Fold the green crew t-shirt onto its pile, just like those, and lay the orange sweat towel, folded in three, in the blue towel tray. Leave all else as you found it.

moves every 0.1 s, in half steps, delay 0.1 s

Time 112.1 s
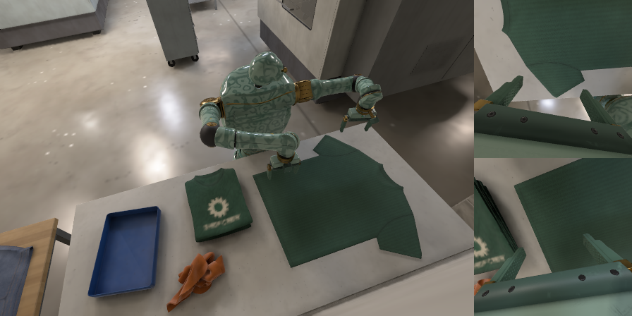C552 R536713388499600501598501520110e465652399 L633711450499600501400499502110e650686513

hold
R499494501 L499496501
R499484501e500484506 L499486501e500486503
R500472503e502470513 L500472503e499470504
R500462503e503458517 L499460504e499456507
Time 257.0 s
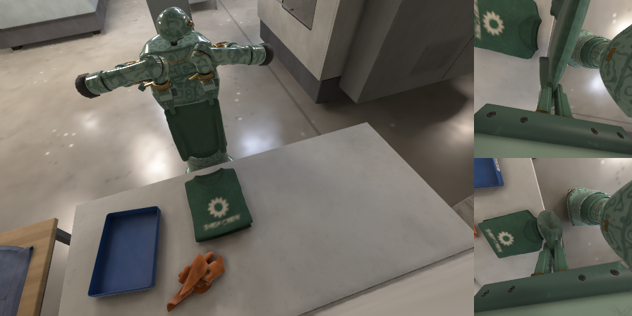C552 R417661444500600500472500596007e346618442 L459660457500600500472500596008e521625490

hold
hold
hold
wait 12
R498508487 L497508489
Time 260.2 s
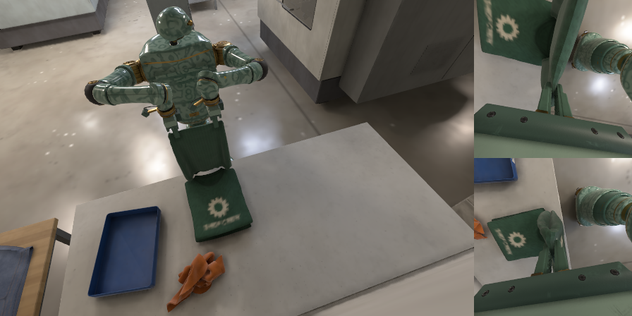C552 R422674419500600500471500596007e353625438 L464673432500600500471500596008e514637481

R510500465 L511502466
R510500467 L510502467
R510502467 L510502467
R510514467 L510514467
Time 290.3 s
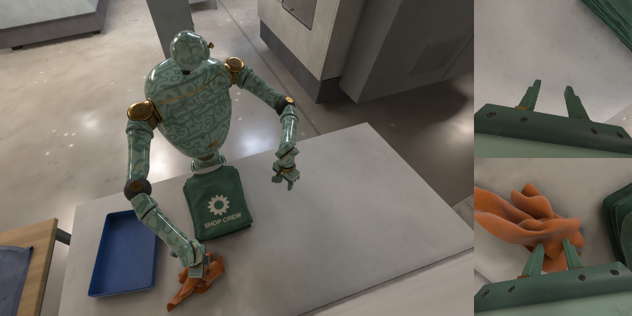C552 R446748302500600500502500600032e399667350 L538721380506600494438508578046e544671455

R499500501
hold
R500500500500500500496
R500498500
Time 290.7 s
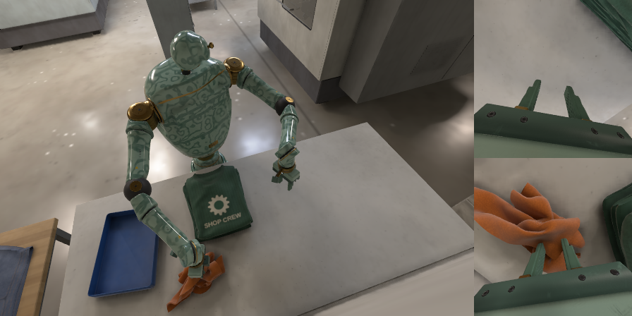C552 R446749302500600500502500600028e399667350 L538721380506600494438508578046e544671455

R500498503500500500497
hold
hold
hold
R500498500500500500496
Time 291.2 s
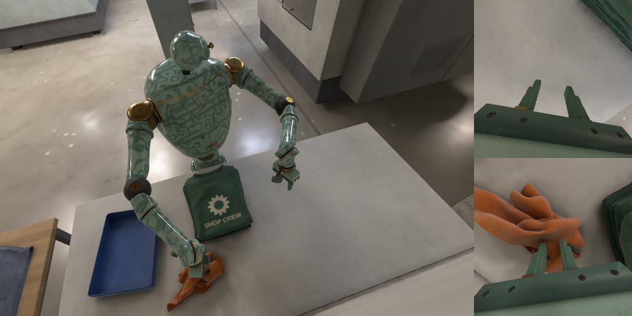C552 R446749302500600500502500600025e399667350 L538721380506600494438508578046e544671455

hold
R500500500500500500497
hold
R499500501500500500496
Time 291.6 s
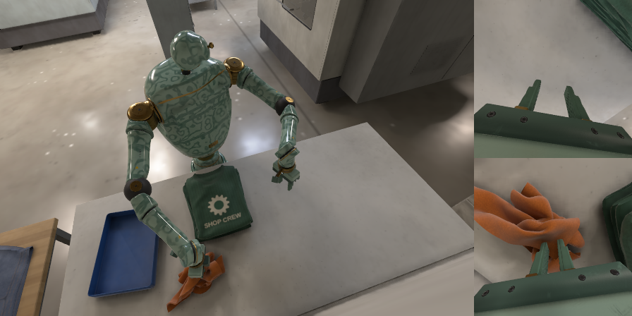C552 R446749302500600500502500600018e399667350 L538721380506600494438508578046e544671455

R499498501
hold
hold
R500498500500500500496
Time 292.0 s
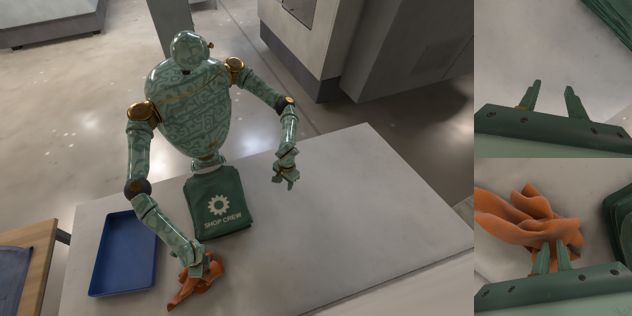C552 R446749302500600500502500600014e399667350 L538721380506600494438508578046e544671455

hold
R501500501500500500497
hold
R499498501500500500497
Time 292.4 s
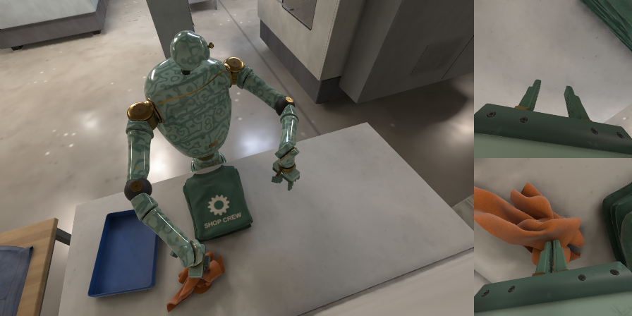C552 R446749302500600500502500600004e399667350 L538721380506600494438508578046e544671455

hold
hold
hold
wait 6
R500478503499492499510
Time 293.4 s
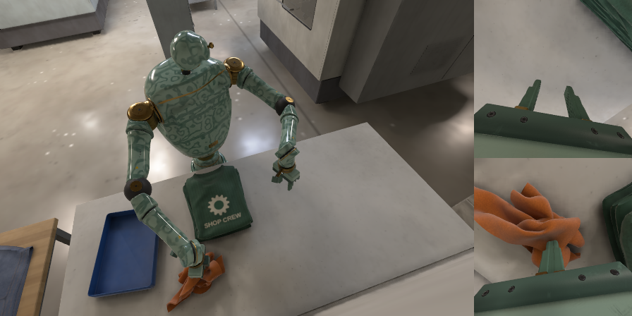C552 R446748302500600500502500600000e399667350 L538721380506600494438508578046e544671455

R501456504499484499520
R501444504500482500500
R501450504501482501500
R501468504501482504500
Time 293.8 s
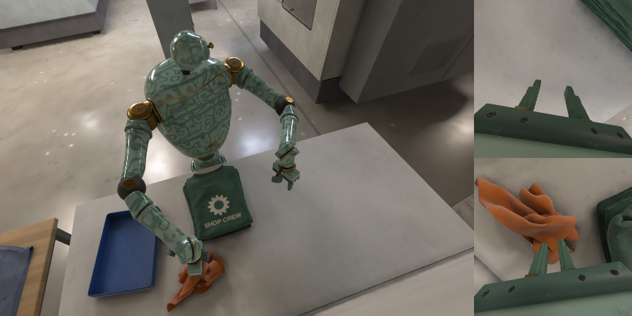C552 R446740303500600500491500600020e396663349 L538721380506600494438509578046e544671455

R501488504503484506500
R501498507504482507500
R501500507506482508503
R501500507504480510500
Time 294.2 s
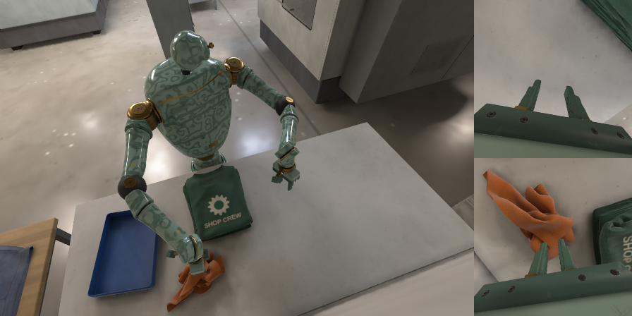C552 R447737303496600502478497597022e398660349 L538721380506600494438508578046e544671455

R500500508504478510500
R501498507506474511500
R500498506506474511500
R501498507506472511500
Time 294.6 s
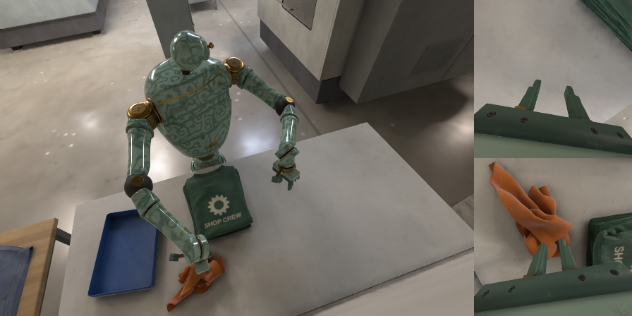C552 R447737305487599505462491592023e403660349 L538721380506600494438509578046e544671455

R500498508506472514503
R500498508506472514500
R501498510506470514503
R501498510507468516500
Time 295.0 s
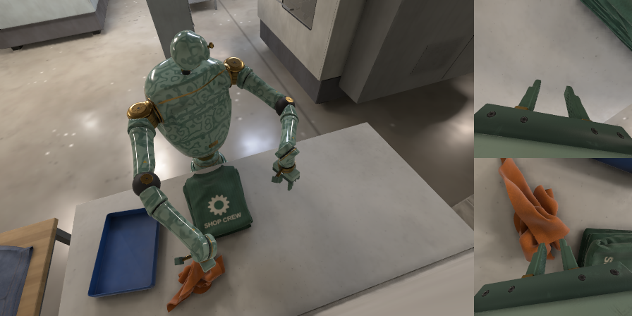C552 R447737306477597505445482581028e410660351 L538721380506600494438508578046e544671455

R501498507507468516500
R501498507507468516500
R501498507507466516500
R501498507507466516500
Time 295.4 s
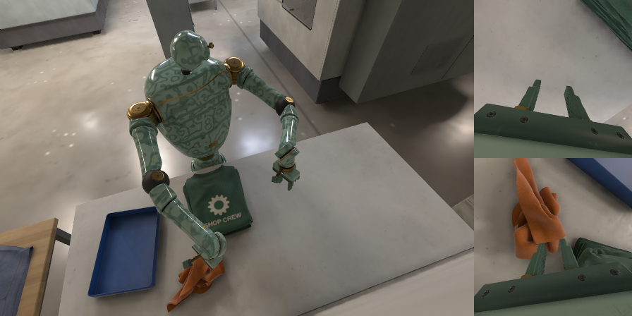C552 R448737308465594504429471564028e418660353 L538721380506600494438508578046e544671455

R501498507509468514504
R501498507509468514500
R501498507507466516504
R501496507506466514500
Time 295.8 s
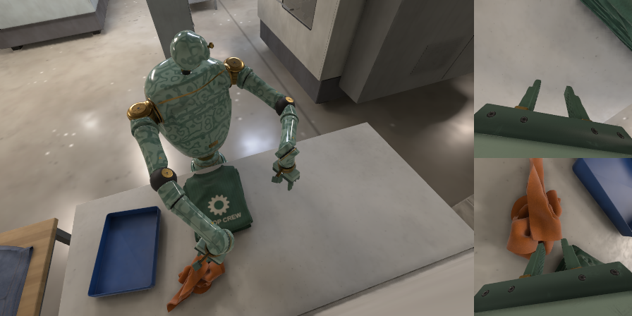C552 R448737309454589499420459543033e424661356 L538721380506600494438508578046e544671455

R501496507506466514500
R503496506507468516500
R503498506507468516500
R503498506507468513500
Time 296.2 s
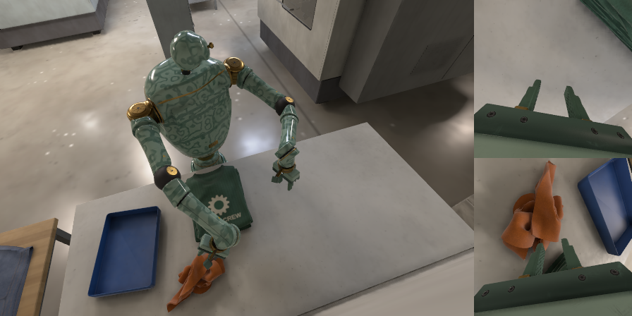C552 R449736310446584491417448520033e427661357 L538721380506600494438508578046e544671455

R501498504507468513503
R501498504506470514500
R504496504506472514500
R504496504506474511500
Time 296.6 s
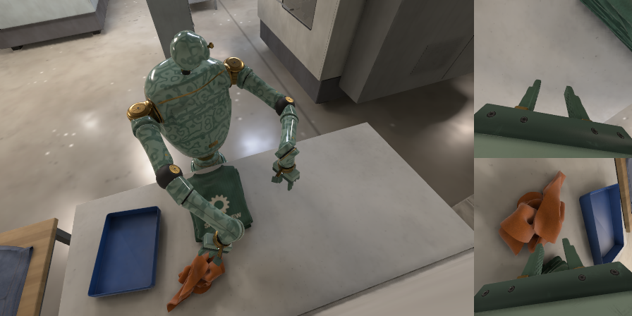C552 R449736311441578482420439498036e429660358 L538721380506600494438508578046e544671455

R504498504506474511500e497502500
R501498504506474511500
R501498504506476511503
R503496503504478510500
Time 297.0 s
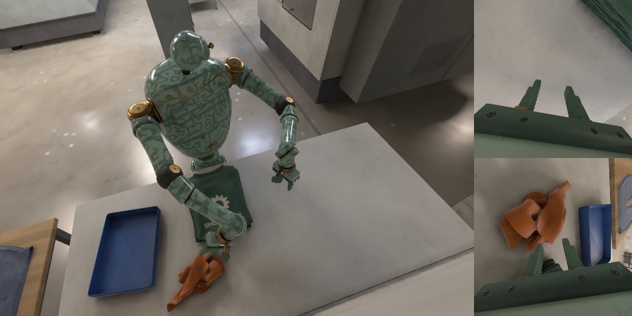C552 R450735311438574474428433480038e429660358 L538721380506600494438508578046e544671455

R504498504503480508500
R503498503504482507500
R501498501504486507500
R501498501501492504500
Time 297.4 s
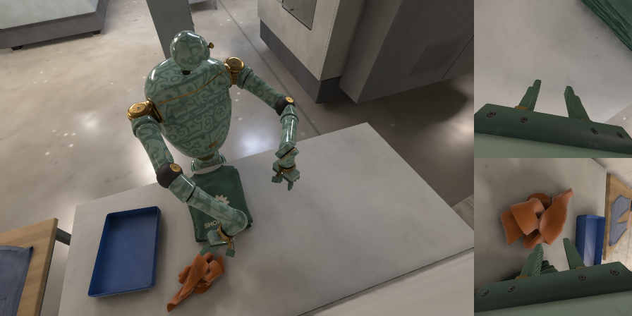C552 R451735312438571468436430468039e430658358 L538721380506600494438508578046e544671455

hold
hold
R497498500500500500500
hold
R500502500500500500497
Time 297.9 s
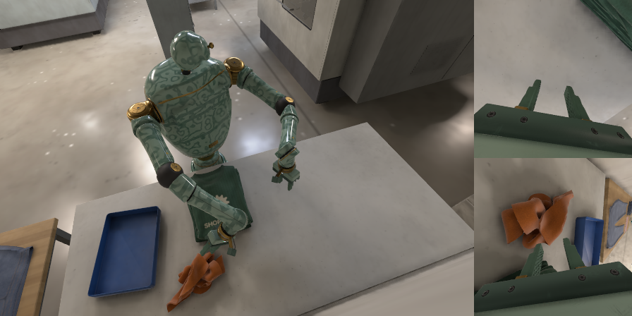C552 R451735312438571466438429467039e430658358 L538721380506600494438508578046e544671455

R504510493
R510520484500500500496
R513526482
R511528483
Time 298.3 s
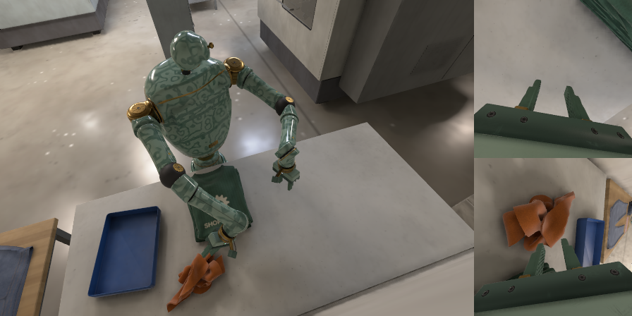C552 R452737310438571466438429467032e432662360 L538721380506600494438509578046e544671455

R501522487
R490518490
R484518490
R482522490
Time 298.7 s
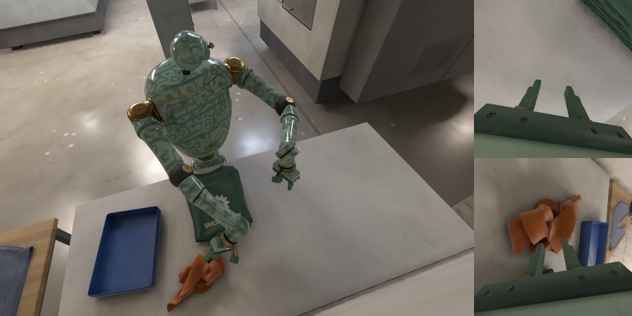C552 R452742307438570466438429467032e436669365 L539721380506600494438509578046e544671455

R480522489
R479522490
R480518492
R484516493
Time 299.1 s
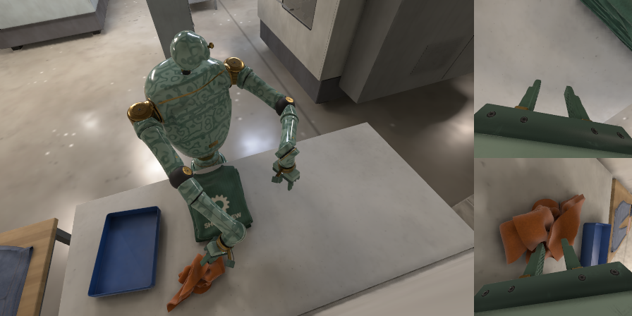C552 R448747305438571466438429467032e435673365 L538721380506600494438508578046e544671455

hold
hold
hold
hold
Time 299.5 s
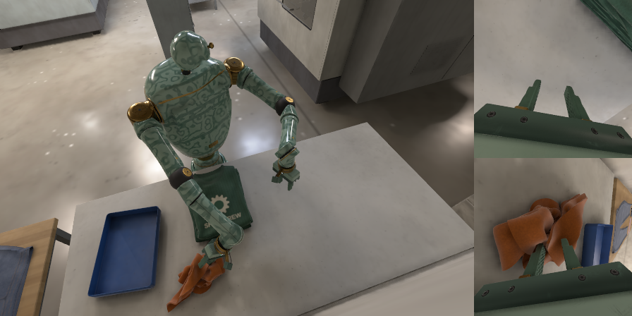C552 R446749304438571466438429467032e434675366 L538721380506600494438508578046e544671455

R497500500500500500494
hold
R499500501500500500494
hold
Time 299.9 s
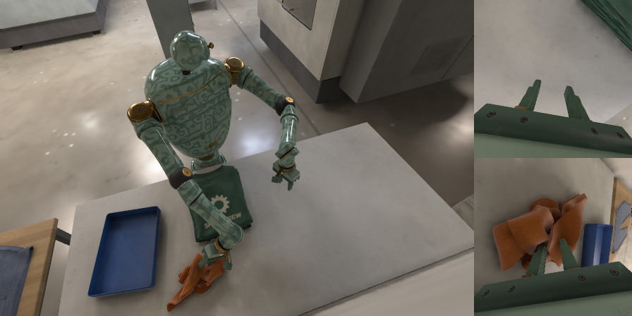C552 R446749304438570466438429467026e434675366 L538721380506600494438508578046e544671455

R500498500500500500494
hold
R500498503500500500495
hold
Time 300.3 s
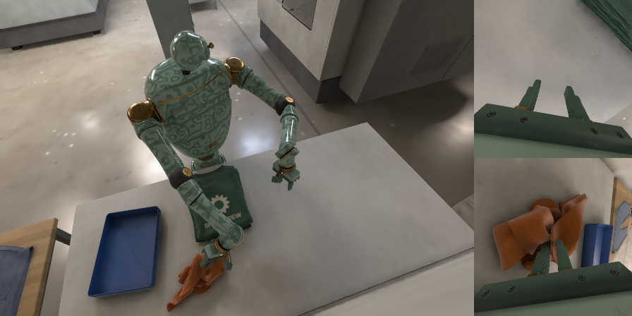C552 R446749304438571466438429466014e434675366 L538721380506600494438508578046e544671455

R500498500500500500497
hold
R500500500500500500497
hold
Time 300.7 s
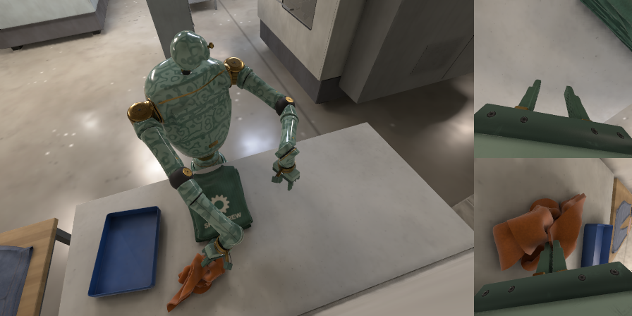C552 R446749304438571466438429466003e434675366 L538721380506600494438508578046e544671455

hold
R499498501500500500504
hold
hold
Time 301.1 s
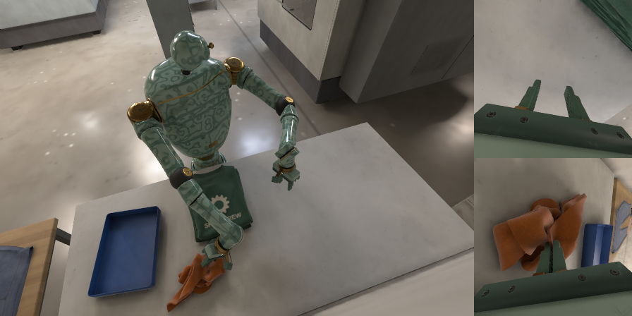C552 R446749304438571466438429466003e434675366 L538721380506600494438508578046e544671455

hold
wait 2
R501484499499498496500
R501468499499496493500
R501458499500496492500
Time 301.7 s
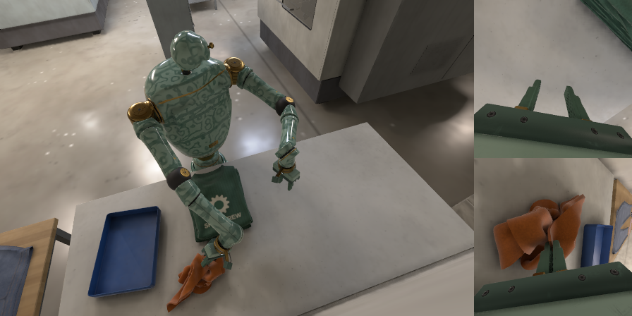C552 R447747303439571465437430466003e433673364 L539721380506600494438508578046e544671455

R500458500500498492500
R501458499499498490500
R501458499499498490500
R501460499500498492500
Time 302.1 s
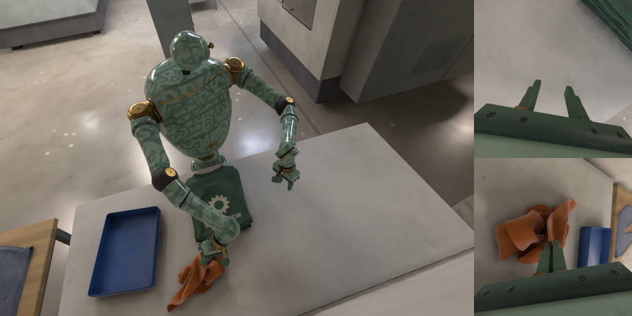C552 R447739303445575463433434465003e425661356 L539721380505600494438508578046e544671455

R500460497500496492500
R501460499500496492500
R501458499499496490500
R501450499498496487500
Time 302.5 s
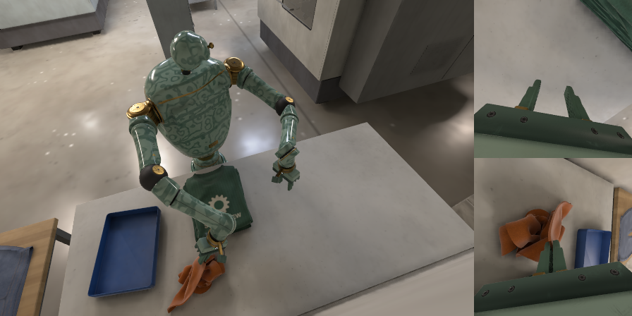C552 R447730303451578462430438463003e419652353 L538721380506600494438508578046e544671455

R503442497497494483500
R503440497498494482500
R503438497498494479500
R503438497498494479500
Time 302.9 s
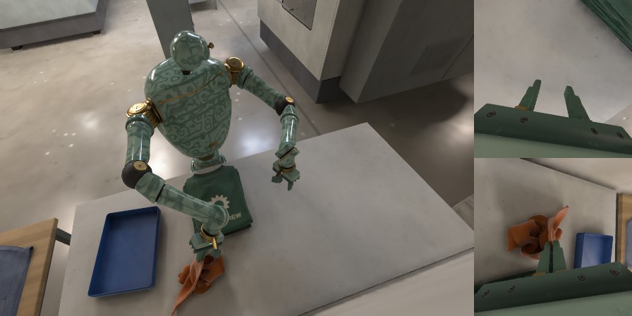C552 R448719302463583458425447461003e409643350 L538721380506600494438508578046e544671455

R504438496498494479500
R504438496498494482500
R504438499498492482500
R504438499497492480500
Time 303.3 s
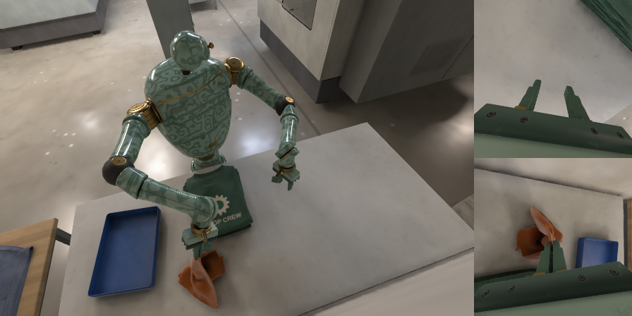C552 R449706301478587456420458458003e398635349 L538721380506600494438508578046e544671455

R504436499498494479500
R504438499496492479500
R507438499494490477500
R508438500491490477500
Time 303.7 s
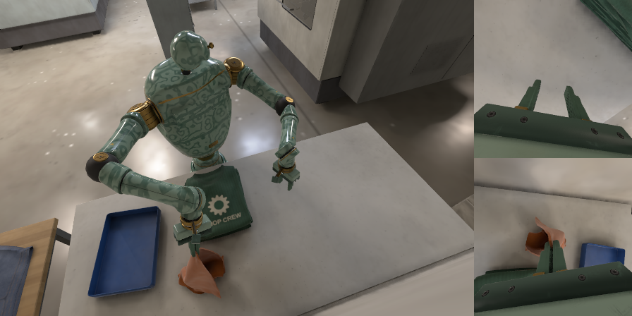C552 R450692301494588452417470454003e388631350 L538721380506600494438508578046e544671455

R507438501491490477500
R507438501493490476500
R506438500493490476500
R506438500491490477500
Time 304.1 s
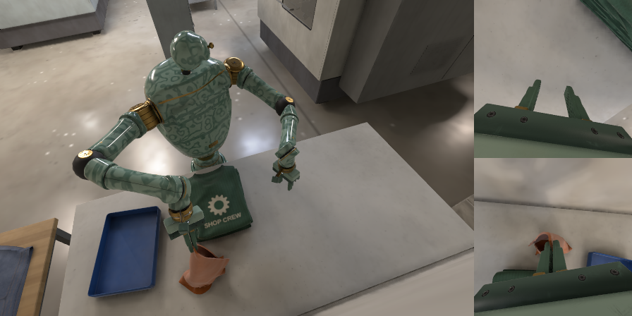C552 R452679301513584448416481449003e378629352 L538721380506600494438508578046e544671455

R507436501491490477500
R509436503491490477500
R507436501493490476500
R507436501493490476500
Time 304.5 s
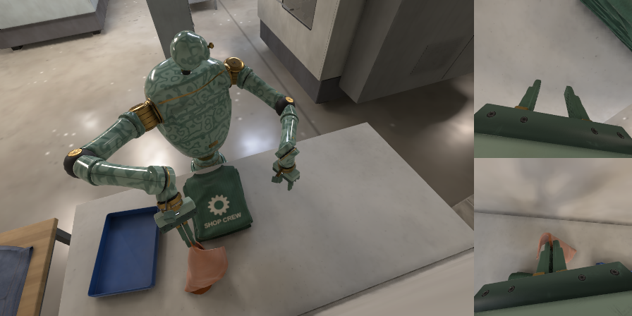C552 R454666301530577444418492444003e370629353 L538721380506600494438508578046e544671455

R507440501493492479500
R504462501496494487500
R501484501
hold
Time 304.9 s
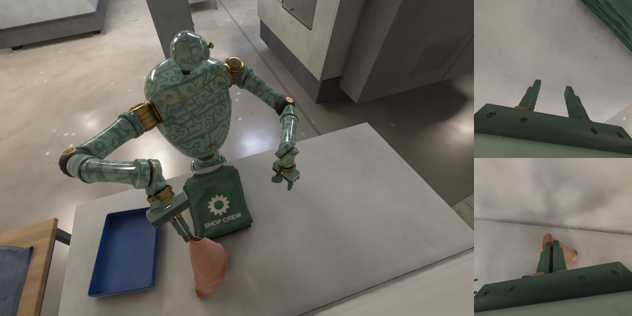C552 R455656301542571444420500440003e365630355 L538721380506600494438509578046e544671455

hold
hold
hold
hold
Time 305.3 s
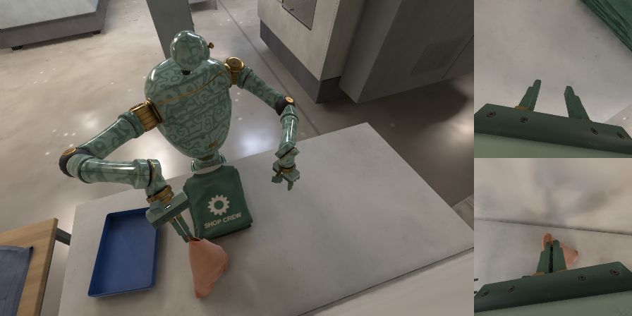C552 R455656301542571444420500440003e365630355 L538721380506600494438508578046e544671455

hold
hold
hold
hold
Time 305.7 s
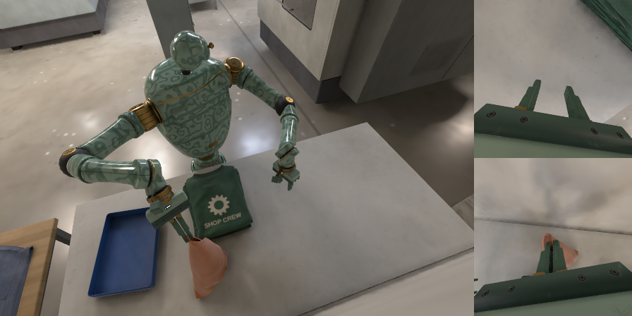C552 R455656301542571444420500440003e365630355 L538721380506600494438508578046e544671455

hold
hold
hold
hold
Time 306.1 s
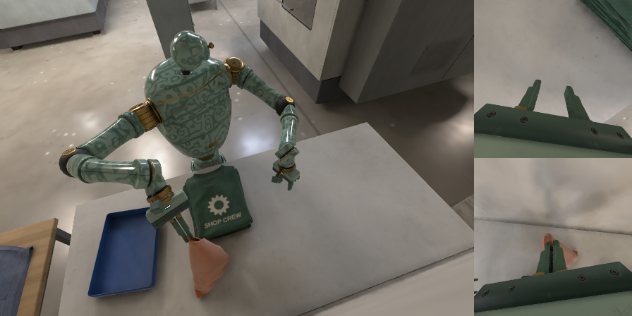C552 R455656301542571444420500440003e365630355 L538721380506600494438508578046e544671455

hold
hold
hold
hold
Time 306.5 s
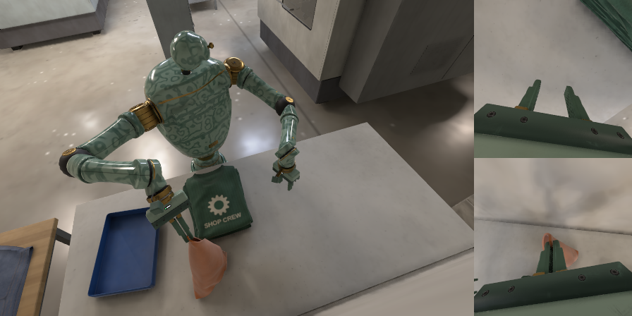C552 R455656301542571444420500440003e365630355 L538721380506600494438508578046e544671455

hold
hold
hold
hold
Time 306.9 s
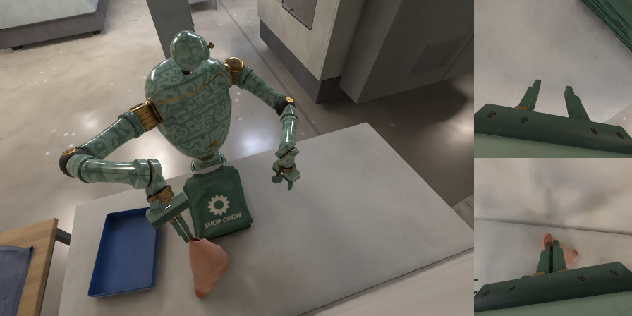C552 R455656301542571444420500440003e365630355 L538721380506600494438508578046e544671455

hold
hold
hold
hold
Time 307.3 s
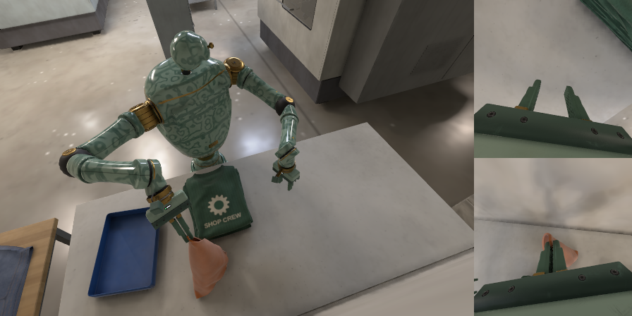C552 R455656301542571444420500440003e365630355 L538721380506600494438508578046e544671455

hold
hold
hold
hold
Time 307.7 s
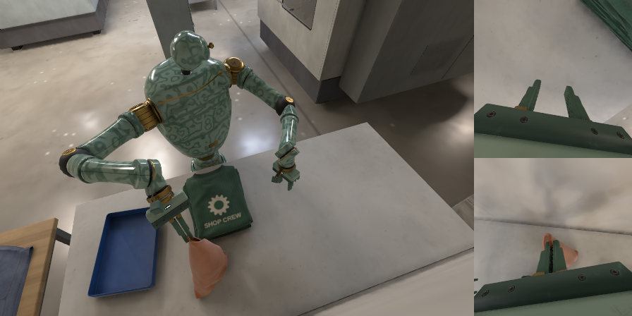C552 R455656301542571444420500440003e365630355 L538721380506600494438508578046e544671455

hold
hold
hold
hold
hold
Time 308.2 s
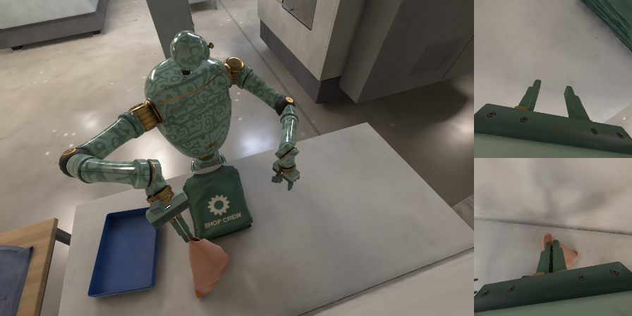C552 R455656301542571444420500440003e365630355 L538721380506600494438508578046e544671455

hold
hold
hold
hold
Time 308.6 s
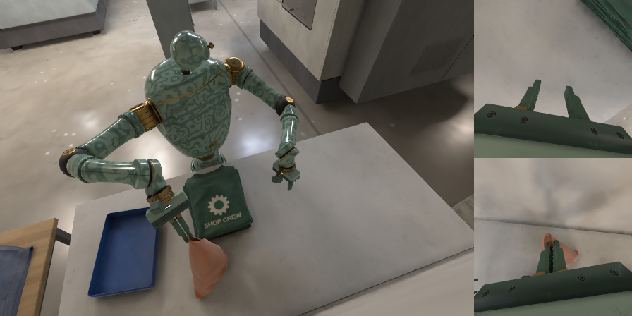C552 R455656301542571444420500440003e365630355 L538721380506600494438508578046e544671455

hold
hold
R504474501496500496500
R510448501491500492500
R511436503489500492500
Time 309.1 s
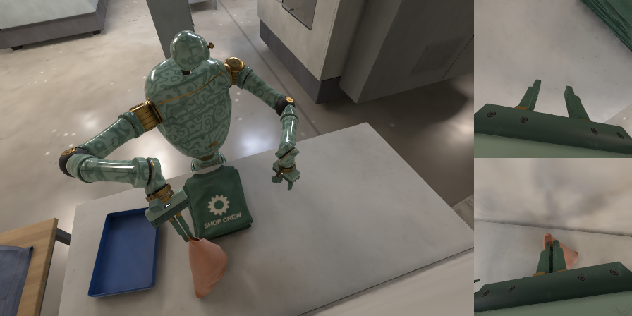C552 R456653301544569442420500440003e365630355 L538721380506600494438508578046e544671455

R511434503489498492500
R513436501489498492500
R513436501489498492500
R513436501489500492500
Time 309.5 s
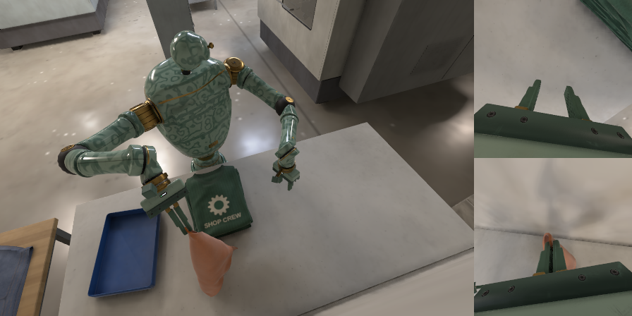C552 R459639301548562437421500439003e366627355 L538721380506600494438508578046e544671455

R510436501490500490500
R511436503490498490500e506478506
R511436503489498492500
R510436501489500492500
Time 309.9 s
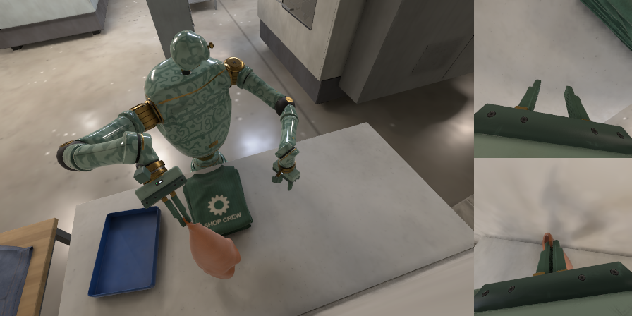C552 R461626301552553433421500438003e368623356 L538721380506600494438509578046e544671455

R514438503489500492500
R524450507490500493500
R538460512493498493500
R544466515494498494500
